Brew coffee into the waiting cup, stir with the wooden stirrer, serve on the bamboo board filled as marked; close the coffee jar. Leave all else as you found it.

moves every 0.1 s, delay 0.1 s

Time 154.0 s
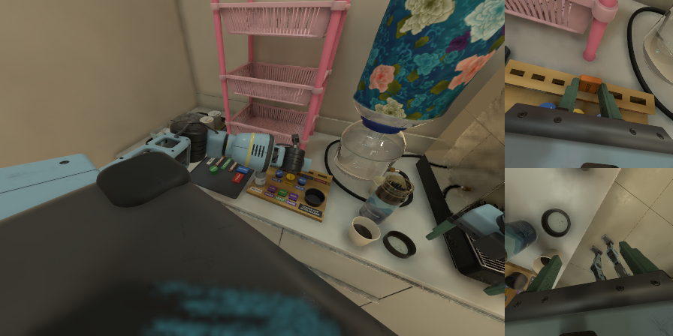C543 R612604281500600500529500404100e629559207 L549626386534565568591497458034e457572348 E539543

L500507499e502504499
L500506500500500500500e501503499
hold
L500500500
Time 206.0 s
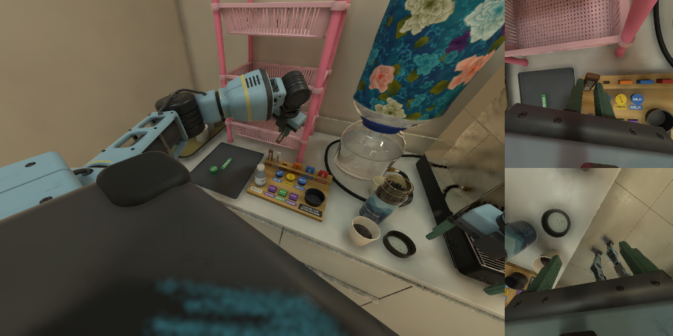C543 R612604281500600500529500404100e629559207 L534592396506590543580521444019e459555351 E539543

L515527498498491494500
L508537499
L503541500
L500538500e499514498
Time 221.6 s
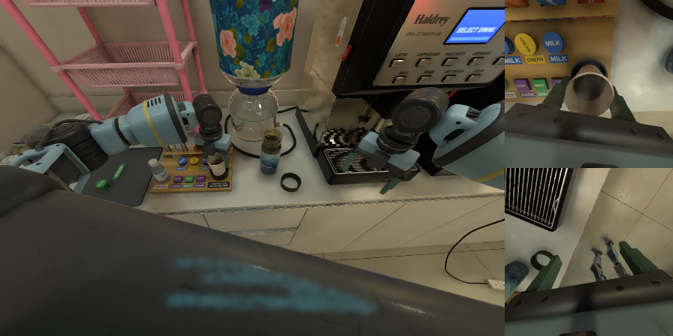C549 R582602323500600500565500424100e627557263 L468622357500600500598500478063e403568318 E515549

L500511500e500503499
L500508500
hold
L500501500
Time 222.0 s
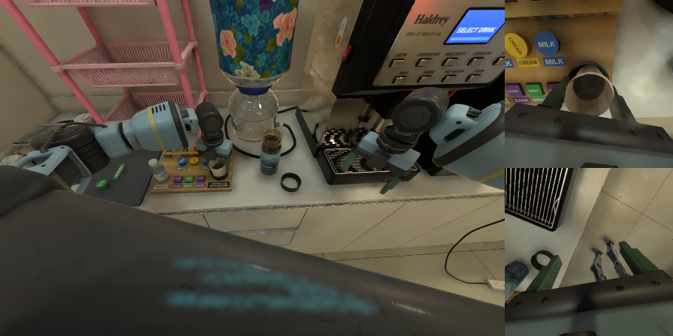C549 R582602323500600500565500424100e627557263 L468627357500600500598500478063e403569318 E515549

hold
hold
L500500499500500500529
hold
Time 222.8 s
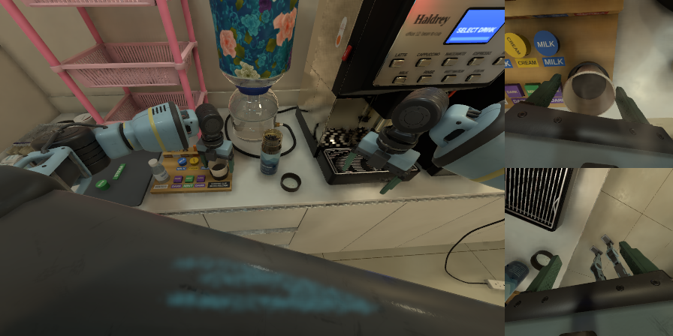C549 R582602323500600500565500424100e627557263 L468627357500600500598500478092e403569318 E515549

R495502503501497499500 L500491500
R485505508504491498500 L500474500
R475510514507485498500 L500462501
R467515519509480497500 L501459500
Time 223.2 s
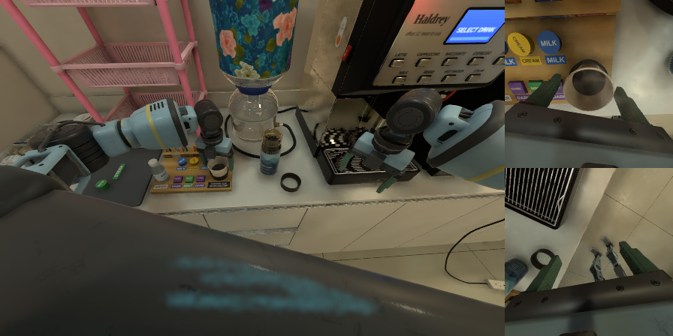C549 R577604326502600504572502430100e624558266 L468619357500600500598500478092e402565318 E515549

R462518522510478496500 L506463497496498497500
R460519522510477495500 L513470493490494492500
R459521522510476495500e477507520 L519476489485491487500
R459521523510476496500 L525480487481489484500
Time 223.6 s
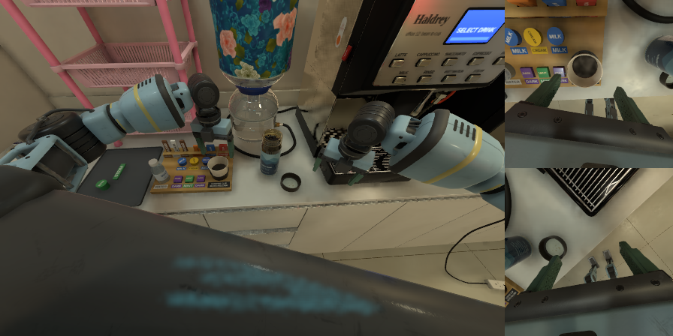C549 R560612335504598520591504459100e614563275 L472604355509599490598490484092e404562320 E515549

R460521523510477497500 L528481485479488483500e505504502
R461522521510478497500 L529481485479487482500e504506501
R467519518509481497500 L530480485479487482500e504510499
R476514513507486497500 L532479485479488482500e504513499
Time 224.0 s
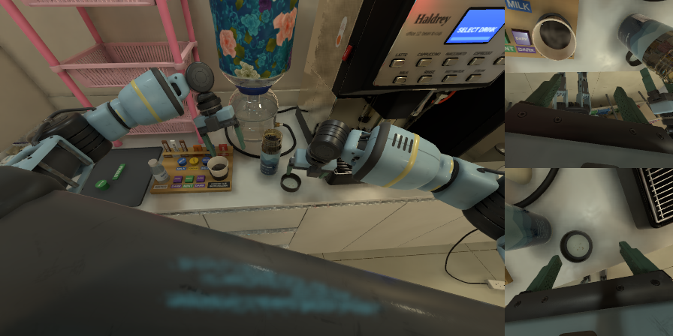C549 R541623346500593536600501497100e604567282 L486594347542583463591460513092e406565320 E515549

R486509508504492499500 L534478484479488482508e503515498
R495505503502497500500 L535479484479488482500
R499499501501499500500 L532478486479488482500
L527482489479488482500
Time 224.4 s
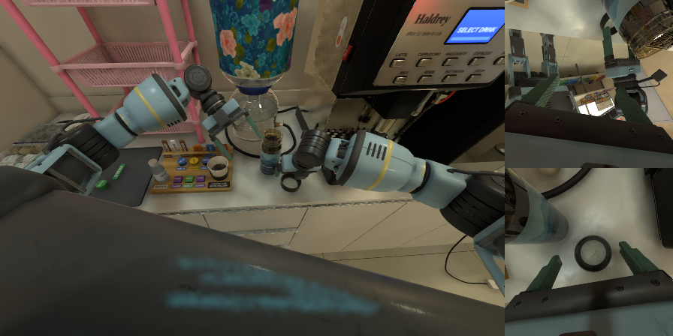C549 R538625348498592539600500505100e601568283 L501584341569553450573447544100e407572319 E515549

L523483491479487482500
L523483491479487482500
L523483492479488482500
L524483492479488482500
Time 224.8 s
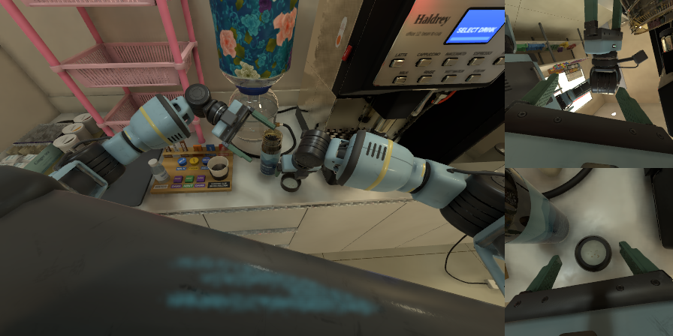C549 R538625348498592539600500505100e601568283 L511576337587516454547450573100e406584313 E515549

L524483492479488482500
L523483493480488482500e509537480
L519486495483490485500e513536480
L513490496488493489500e514530482
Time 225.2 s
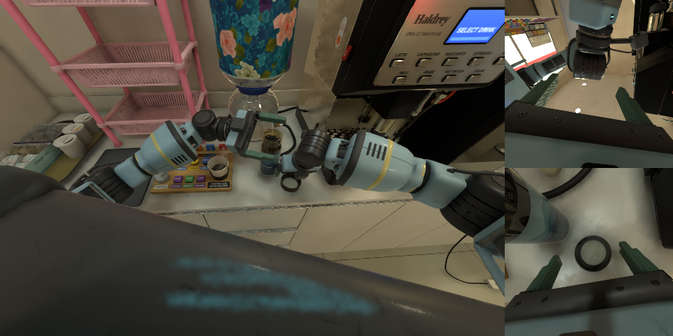C549 R538625348498592539600500505100e601568283 L520570334593484468524464590100e410599306 E515549

L508494498493495494500e510519487
L503497499e505508494
Le501502499
L500501500
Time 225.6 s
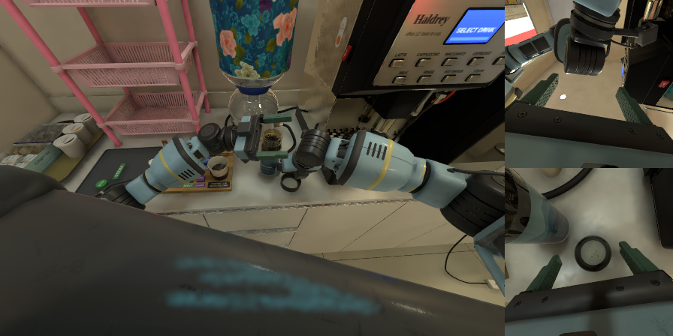C549 R538625348498592539600500505100e601568283 L523568334594474476516471594100e413604302 E515549

hold
hold
R502509500500500500492
R503518499500500500489
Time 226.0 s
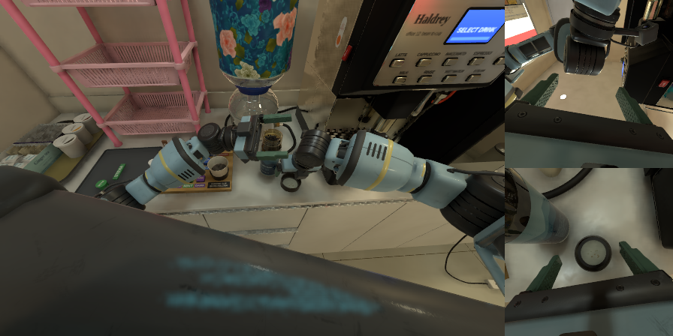C549 R538626348498592539600500505094e601569283 L523568334594474476516471594100e413604302 E515549

R503521499
R502519500
R501518500
R500515500
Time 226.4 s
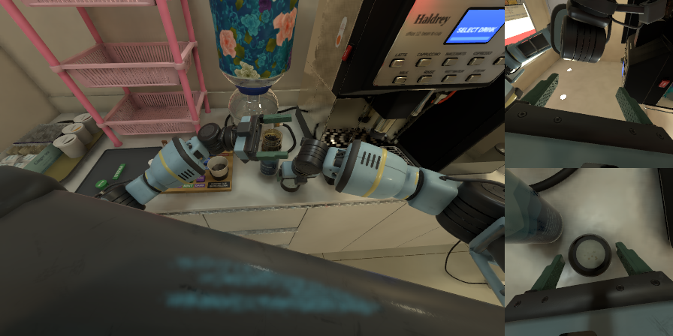C549 R539634348499592539600500504089e601574282 L523568334594474476516471594100e413604302 E515549

R500509500
R500503500500500500460
R500500500500500500460
R500500500500500500460
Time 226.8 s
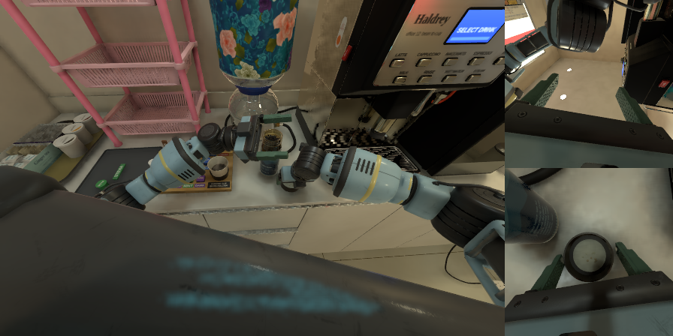C549 R539637348498592539600500505077e601575281 L523568334594474476516471594100e413604302 E515549

R500500500500500500490
R500498500500500500490
R500485500500500500490
R500471500500500501500e505483502
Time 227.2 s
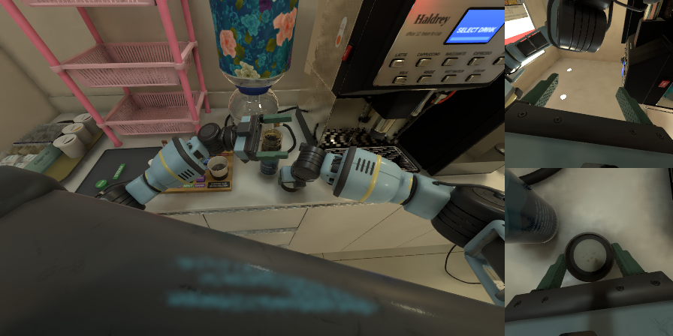C549 R539637348498592539600500505076e601574281 L523568334594474476516471594100e413604302 E515549

R499463498501500505500e512482498
R499461495502500511500e521487491
R499458490504500519500e531493481
R499451488506500526500
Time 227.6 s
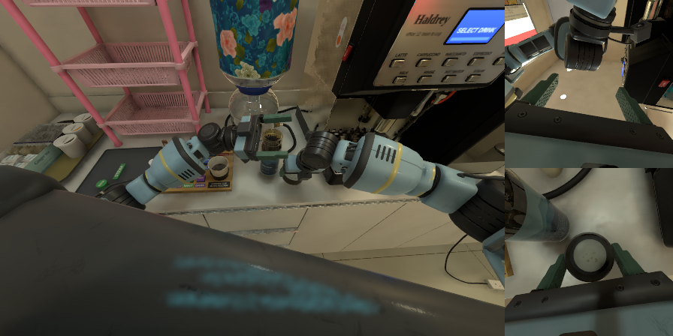C549 R538617345483589543599516505076e610568277 L523568334594474476516471594100e413604302 E515549

R499447486507500529500
R500447485507500529500
R500448485507500528500
R499451486507500528500e525503467
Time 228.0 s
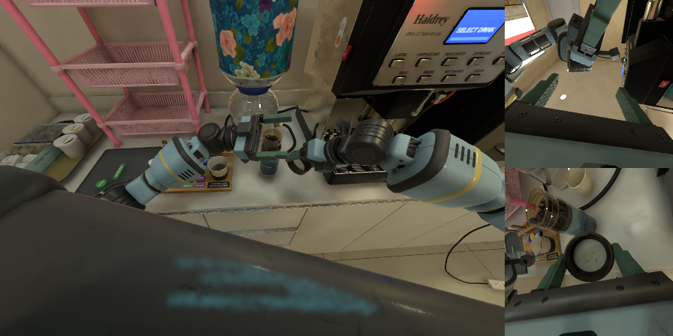C549 R538594339449569552583555509076e625569263 L523568334594474476516471594100e413604302 E515549

R500455488507500529500e521505468
R500459488507500529500e517509469
R501460488507500529500
R502461489507500527500
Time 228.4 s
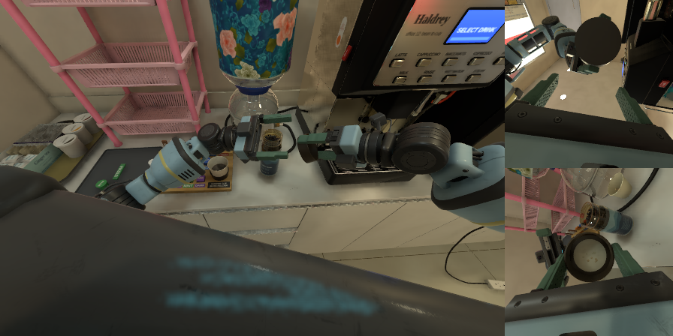C549 R538575333426535558552584516076e632572249 L523568334594474476516471594100e412604302 E515549

R502469491506500521500
R501479494504500515500
R501489497502500508500
hold
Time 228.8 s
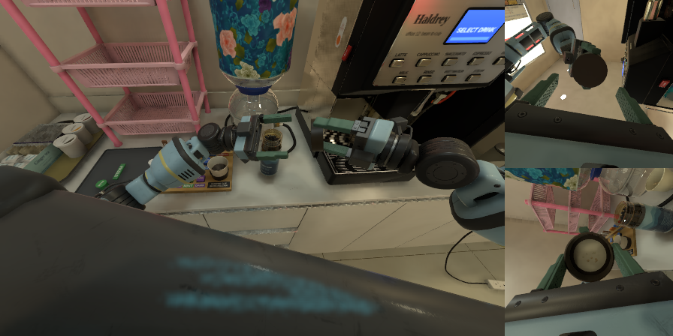C549 R539565330421513559532592522076e634575243 L523568334594474476516471594100e413604302 E515549

hold
hold
hold
hold
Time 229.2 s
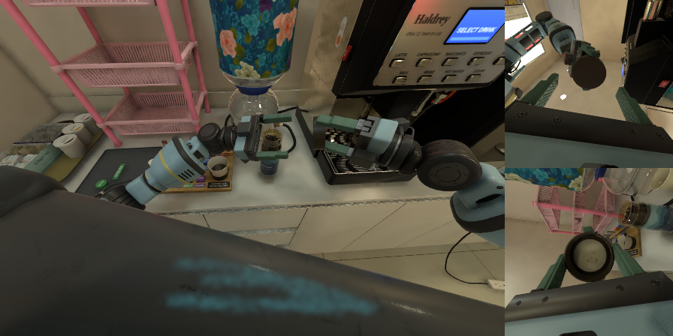C549 R539564330421513559531592522076e634575243 L523568334594474476516471594100e413604302 E515549

R499501500
hold
R499501500
hold
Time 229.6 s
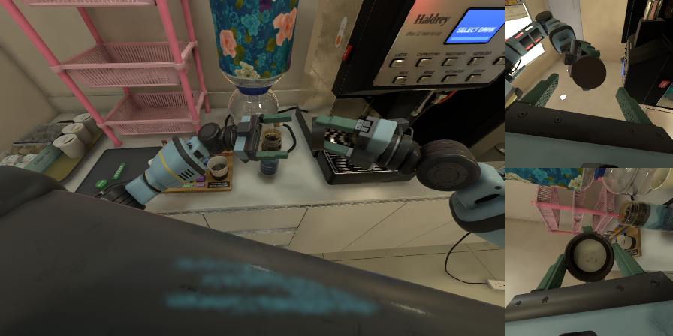C549 R539565330421513559531592522076e634575243 L523568334594474476516471594100e413604302 E515549

hold
L514496496500500500494
L527493493
L530492493499500500495
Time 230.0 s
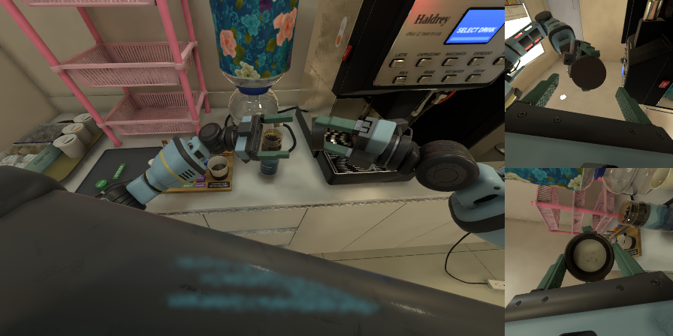C549 R539565330421513559531592522076e634575243 L527567332593474476517471594094e417604304 E515549

L526493494499500500500
L522493494
L519495494
L511497497
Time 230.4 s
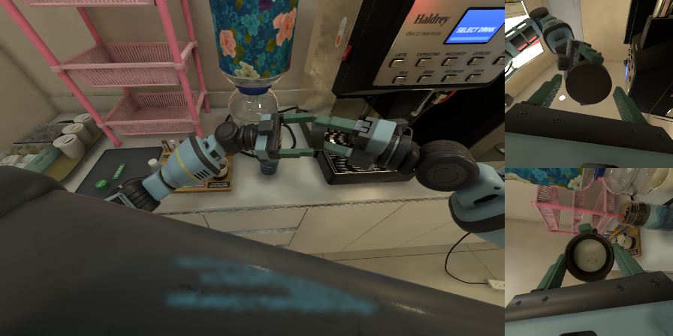C549 R539565330421513559531592522076e634575243 L539564330593474476517472594089e424603307 E515549

hold
hold
L499500500500500500492
hold
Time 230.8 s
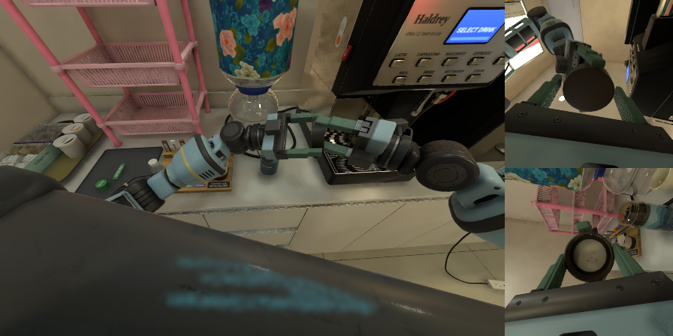C549 R539565330421513559531592522076e634575243 L540563329593474476517472595088e425603307 E515549

L500500500500500500492
L500500500500500500492
hold
L500500500500500500492
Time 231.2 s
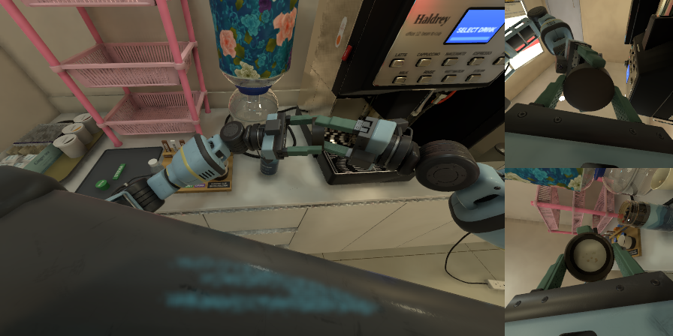C549 R539565330421513559531592522076e634575243 L540563329593474476517472595076e425603307 E515549

hold
L500500500500500500492
hold
hold
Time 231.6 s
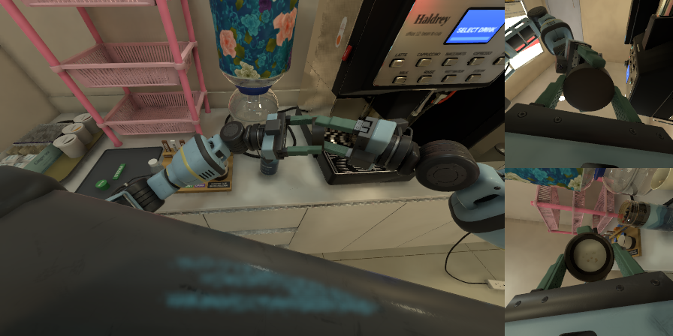C549 R539565330421513559531592522076e634575243 L540563329593474476517472595075e425603307 E515549

R500500500500500500522
hold
hold
hold
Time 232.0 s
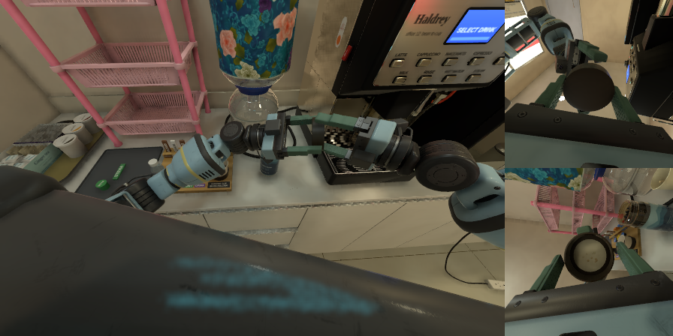C549 R539565330421513559531592522098e634575243 L540563329593474476517472595075e425603307 E515549

R508499495
R521497485
R524499483498501503500
R517504489493502508500
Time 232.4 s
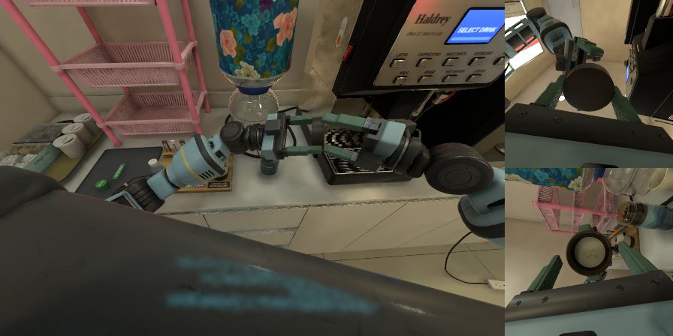C549 R545564326421513560531593522098e637573235 L540563329593474476517472595075e425603307 E515549

R506510500487504513500 L500502503501500504500
R495516510483506517500e499501504 L498504508503500511500
R489519514482507519500e496503511 L495506513505500518500e482460524
R489519514482506519500e491516511 L493509515506500522500e481449526
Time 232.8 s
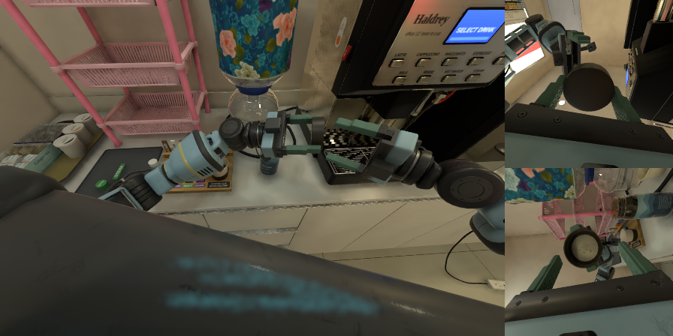C549 R545571328424507564507600497098e637575235 L539565332596489475521471593075e420594313 E515549

R489519514482506519500e482537508 L493510517507500525500e486445524
R490523516481507519500e473552505 L492512519507500528500
R489526517480508520512e467555503 L490512520507500530500
R488528518480508521500 L488512521508500530500
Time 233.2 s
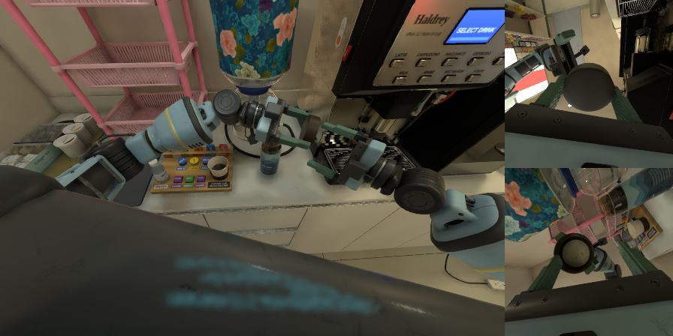C549 R541579334428504569480594473098e626594238 L536569339594525475532472591075e417570323 E515549

R487528518481508521500 L488512521508500529500
R489526516481508521500 L488512521508499530500
R491523513480507521500 L487511521508499530500
R492521513480507520500 L486510521508500529500
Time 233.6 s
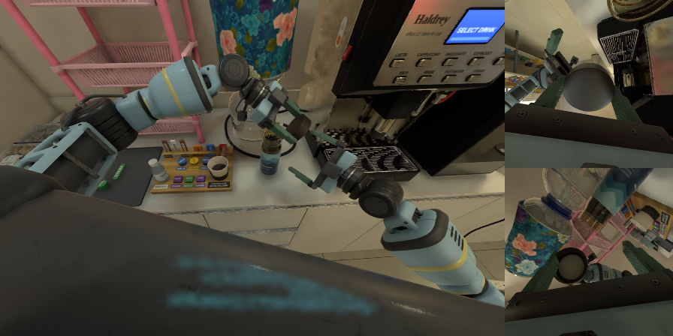C549 R535591341435504576448571452110e608613237 L531574348573566481543478588075e424552327 E515549

R491522513480507520500 L486510521508500529500
R490524513480508520500 L486510521508500530500
R490525513481508520500 L485510521508500529500
R490525513482507520500 L485509520508500528500e540476497
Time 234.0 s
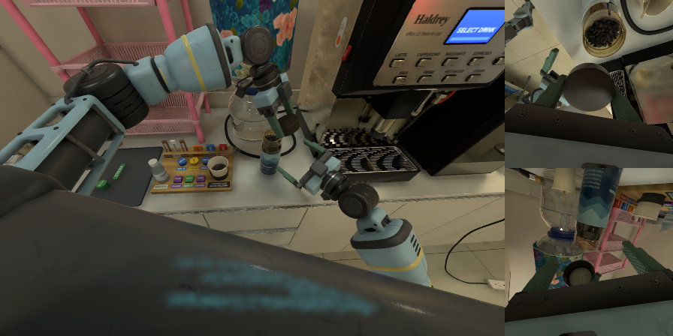C549 R531601347442508581425534443110e588625236 L525579357536593490550489586075e439539328 E515549

R491523512483506518500 L487508518507500526500e539481495
R493517510487505513500e466508499 L491505514505500520500e532489495
R495512506492503508500e472506498 L494504509503501513500
Re484503499 L497501504502501506500
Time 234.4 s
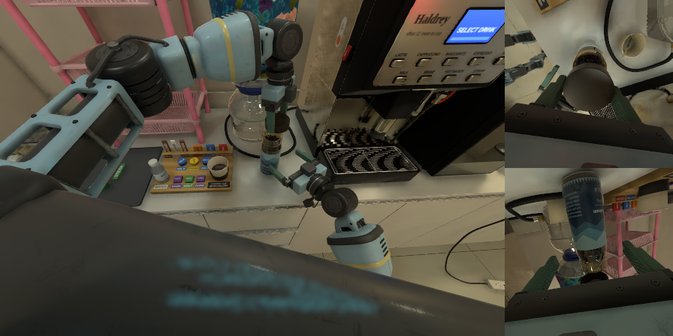C549 R527611352446513583416501446110e573629235 L519582365501600499552500585075e453533325 E515549

hold
R500500500500500500500
hold
hold
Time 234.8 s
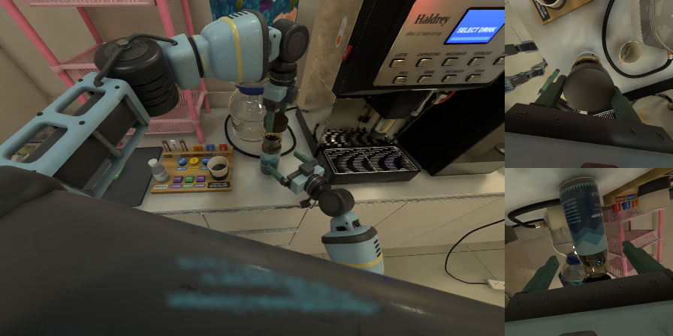C549 R527611352447513583416500446110e572629235 L519582365500600500552500585075e454533325 E515549

hold
L500501500
R501499500 L501502500
hold
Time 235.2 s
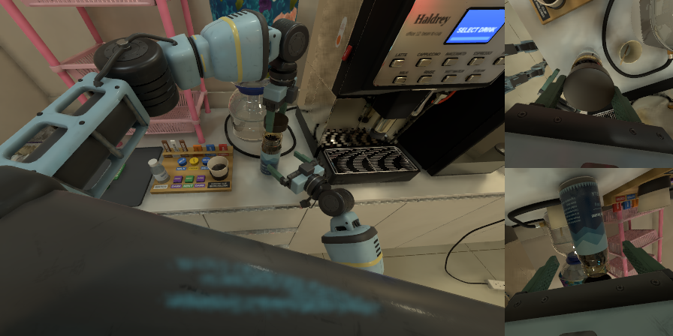C549 R527611352447513583416500446110e572629235 L519582365500600500553500585075e454534325 E515549

hold
hold
R490508510499500500490 L495500500500490500500
R482516521499500500482 L491500501500481500500
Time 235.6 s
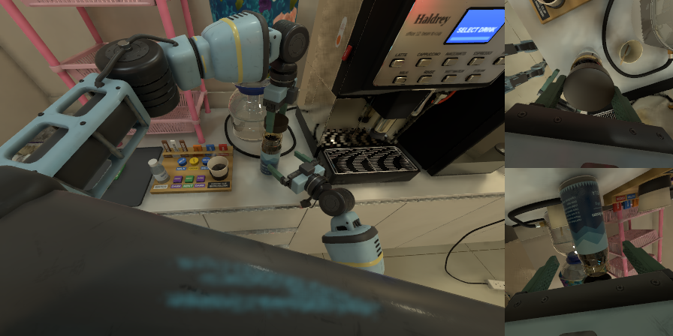C549 R527611353447513584416500446110e571629237 L519583365500600500551500586075e453534326 E515549

R480514525 L489500502501478500500
R483508524 L490500501501478500500
R484505522 L491500500500478500500
R487503519 L491500501500480500500e491496500
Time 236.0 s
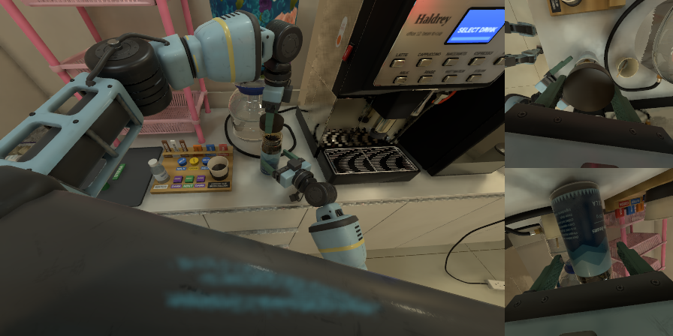C549 R518617364446514583416500446092e565626246 L514583365500600500515500599075e449533326 E515549

R492501512 L495500500500488500500
R498500504500500499460 L498499500
R500500500500500499460
R501500500500500500460
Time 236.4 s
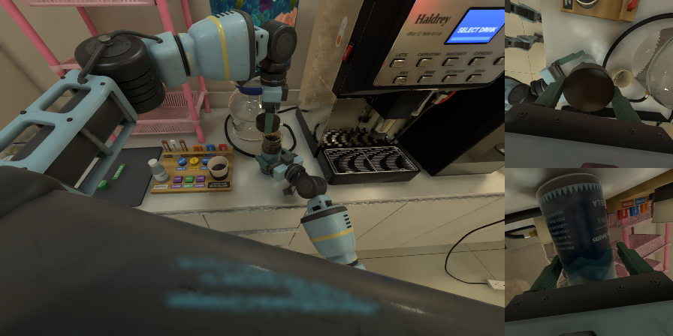C549 R516617368447514583416500446085e564625249 L513583365500600500504500600075e447532326 E515549

R500500500500500501460
R500500500500500500490
R500500499500500500490
R500500499500500500490
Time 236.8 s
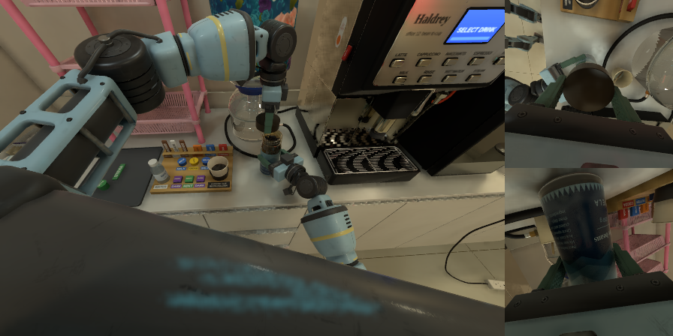C549 R517617368447514583416500446074e564625249 L513583365500600500505500600075e447532326 E515549

hold
hold
hold
hold
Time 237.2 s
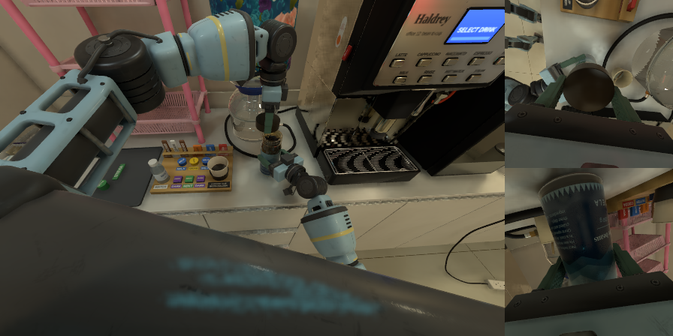C549 R517617368447514583416500446074e564625249 L513583365500600500505500600075e447532326 E515549

hold
hold
L500499500
hold
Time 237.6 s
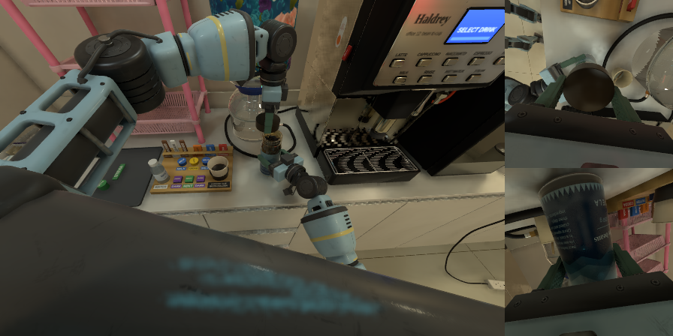C549 R517617368447514583416500446074e564625249 L513583365500600500505500600075e447532326 E515549

hold
hold
L507507498
L514515497
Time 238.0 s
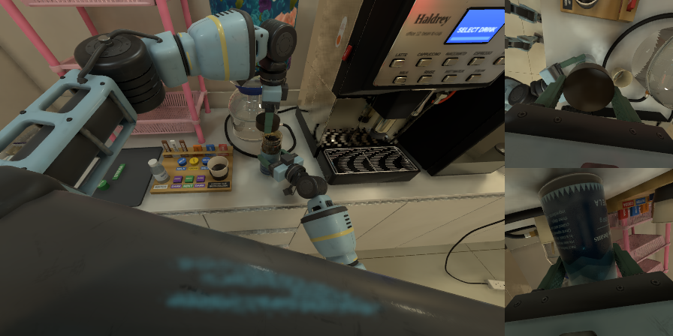C549 R517617368447514583416500446074e564625249 L514583365500600500505500600075e448533326 E515549

R500500500 L513517497
Re502499501 L507515498501500499500
L502513499
L500511500
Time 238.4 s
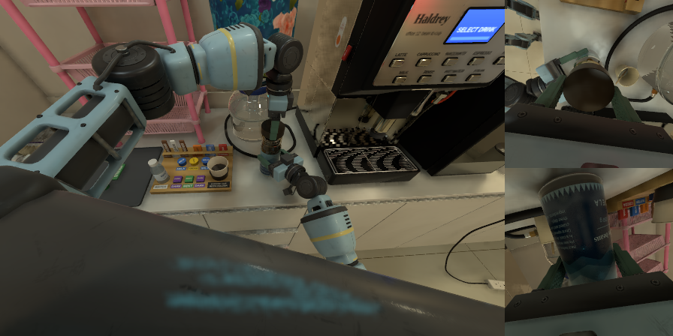C549 R517617368447514583416500446074e564625249 L518590365500600501505499600075e451536327 E515549

L500511500
L500509500
L500505500
hold
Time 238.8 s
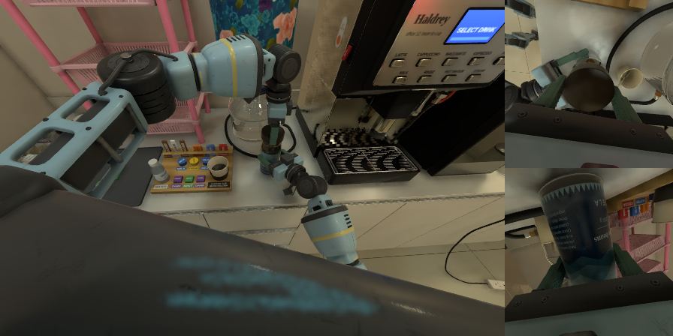C549 R517617368447514583416500446074e564625249 L518594365500600500504500600075e450538327 E515549

hold
L500501500499522500500
L500501500499544500500
L500501501500552500500e501501500
